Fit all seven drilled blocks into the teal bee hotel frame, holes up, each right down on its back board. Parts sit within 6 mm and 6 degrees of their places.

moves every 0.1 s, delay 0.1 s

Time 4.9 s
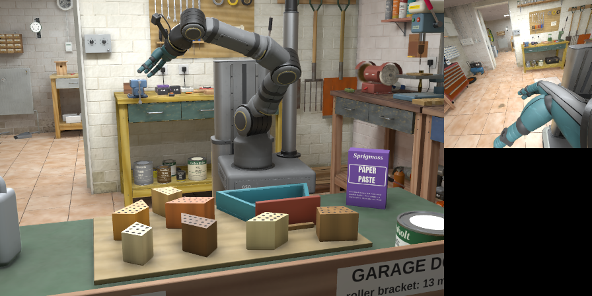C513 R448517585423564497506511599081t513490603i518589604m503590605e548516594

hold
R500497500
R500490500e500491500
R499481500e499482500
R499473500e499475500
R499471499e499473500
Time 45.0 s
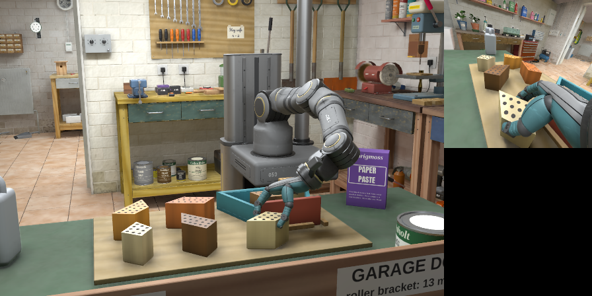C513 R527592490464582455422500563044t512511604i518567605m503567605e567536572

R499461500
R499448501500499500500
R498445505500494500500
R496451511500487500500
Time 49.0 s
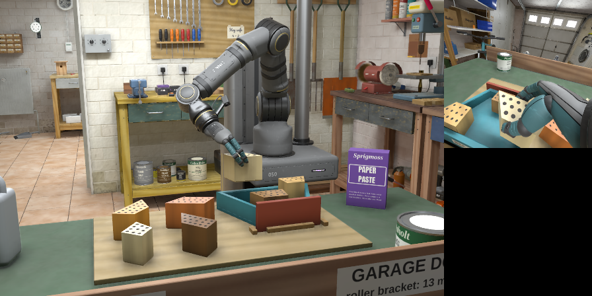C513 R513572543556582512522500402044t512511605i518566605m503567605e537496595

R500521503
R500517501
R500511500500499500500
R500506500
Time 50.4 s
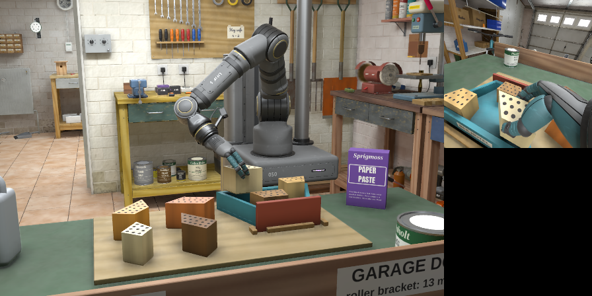C513 R514580545555582516527501404044t512511605i518566605m503567605e536499591

R500507500
R500507500
R500507499
R500507499
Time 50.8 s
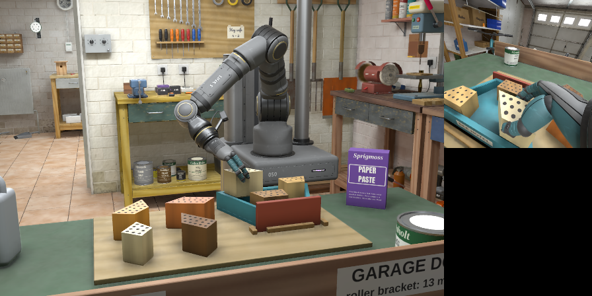C513 R514582545555582516527501404044t513511605i518567605m503567606e536500590

R500507499
R500507500
R500507500
R500507500
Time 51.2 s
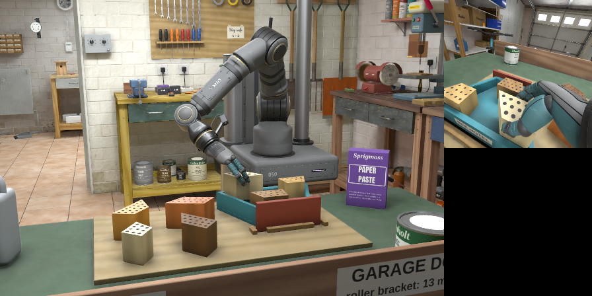C513 R514585545555582516527501404044t513511605i518567605m503567606e535501588

R500507500
R500507500
R500507500
R500508500
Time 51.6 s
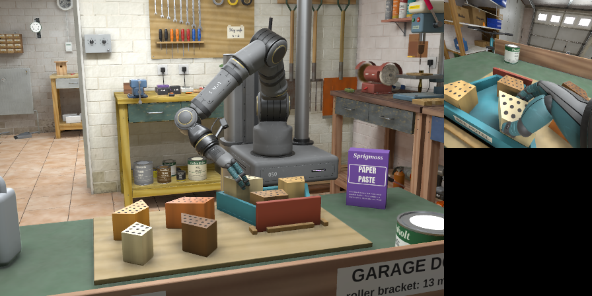C513 R514587545555582516527501404044t513511605i518567605m503567606e535502587

R499507500
R499507500
R498507500
R498507500
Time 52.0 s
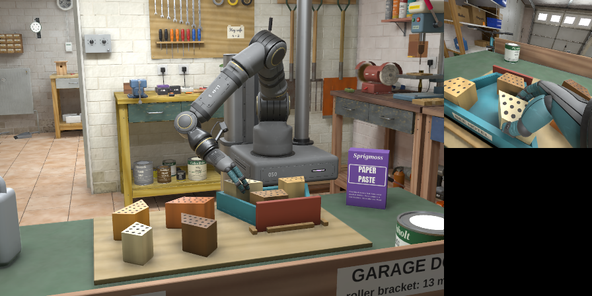C513 R514590545555582516527500404044t513511605i518567605m503567606e534504586

R499507500
R499507500
R500505500
hold
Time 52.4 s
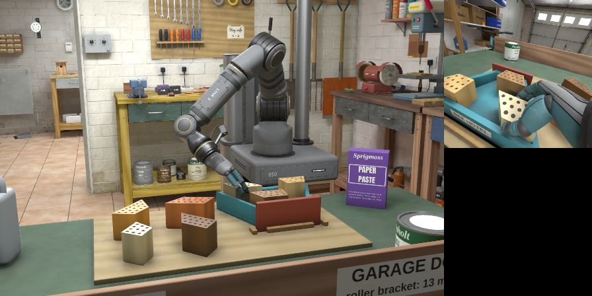C513 R514592545555582515527500404044t513511605i518567605m503567606e534505585

R500499500
hold
hold
hold
hold
